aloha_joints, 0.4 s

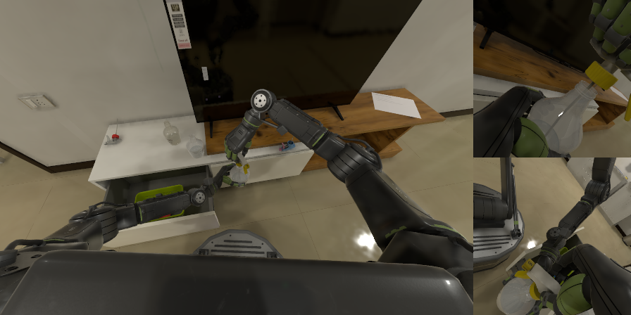R joints 61 15 -63 76 93 -91 -77, 439 4 638, 4 0 -100, -66 75 -2, 14, tips 16 31 124, 21 61 125, 3 59 125, -12 56 122, -28 58 109. L joints 26 33 -77 84 90 18 31, 440 -6 491, 13 -93 -34, -99 -14 1, 69, tips 15 -4 124, 20 -88 125, 4 -88 126, -12 -87 122, -28 -89 109. Torso joints 182. Base. Camera 93 3 1139, 57 2 -82, 4 -100 0
[0.460, 0.573, -1.352, 1.458, 1.570, 0.311, 0.539, 0.72, 0.015, -0.004, 0.124, 0.020, -0.088, 0.125, 0.004, -0.088, 0.126, -0.012, -0.087, 0.122, -0.028, -0.089, 0.109, 1.067, 0.255, -1.096, 1.320, 1.619, -1.583, -1.352, 0.15, 0.016, 0.031, 0.124, 0.021, 0.061, 0.125, 0.003, 0.059, 0.125, -0.012, 0.056, 0.122, -0.028, 0.058, 0.109, 0.182, 0.000, 0.000, 0.000]

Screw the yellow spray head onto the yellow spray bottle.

[0.459, 0.573, -1.352, 1.459, 1.571, 0.310, 0.537, 0.56, 0.016, -0.027, 0.123, 0.021, -0.077, 0.125, 0.004, -0.081, 0.124, -0.012, -0.083, 0.122, -0.027, -0.090, 0.109, 1.065, 0.257, -1.096, 1.320, 1.617, -1.581, -1.354, 0.00, 0.014, 0.051, 0.117, 0.021, 0.051, 0.122, 0.004, 0.052, 0.121, -0.012, 0.053, 0.121, -0.028, 0.058, 0.109, 0.182, 0.000, 0.000, 0.000]
